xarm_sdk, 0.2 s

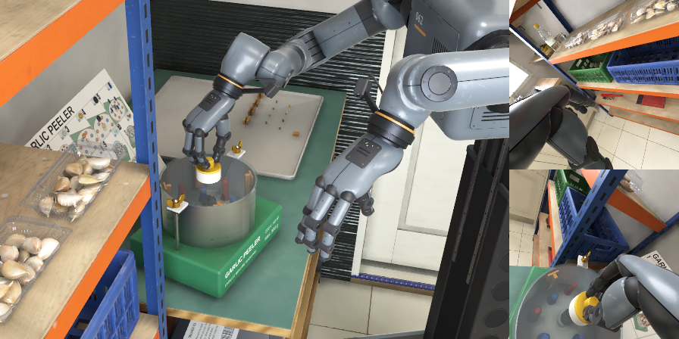R 559 -7 230, -2 2 -100, 88 47 -1, 12, tips 17 31 123, 25 58 124, 6 60 124, -13 42 57. L 427 431 384, -1 -1 -100, -87 -50 1, 96, tips 17 13 122, 29 -106 123, 6 -107 125, -18 -107 121. Base. Camera 690 1153 958, -16 -83 -54, -98 17 3
right.set_servo_cartesian([558.8, -6.8, 229.7, -179.6, -1.2, 118.1])
right.set_gripper_position(104)
right.move_thumb(16.9, 30.9, 123.3)
right.move_index(24.5, 58.2, 124.1)
right.move_middle(5.6, 60.0, 124.1)
right.move_ring(-13.5, 42.2, 56.5)
left.set_servo_cartesian([427.0, 430.6, 384.3, 179.6, -0.1, -60.1])
left.set_gripper_position(850)
left.move_thumb(16.9, 12.6, 122.0)
left.move_index(29.1, -106.0, 123.5)
left.move_middle(5.6, -106.9, 124.6)
left.move_ring(-18.0, -107.0, 121.0)
base.move(0.0, 0.0, 0.0)

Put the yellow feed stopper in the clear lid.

right.set_servo_cartesian([558.6, -6.7, 228.8, -179.5, -1.2, 118.1])
right.set_gripper_position(150)
right.move_thumb(16.9, 27.7, 123.5)
right.move_index(24.6, 61.3, 124.1)
right.move_middle(5.6, 62.9, 124.1)
right.move_ring(-13.6, 41.9, 56.4)
left.set_servo_cartesian([427.1, 430.8, 384.1, 179.6, -0.1, -60.1])
